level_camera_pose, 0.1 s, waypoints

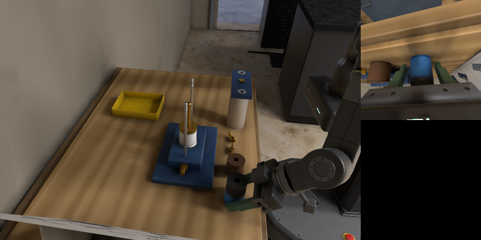R 131 572 422, -70 68 22, -30 0 -96, 64. Base. Camera 1408, 0 62 78, 100 0 0
R533643356430568522470500404064 B500500500

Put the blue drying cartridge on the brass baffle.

R533643355430568522470500405024
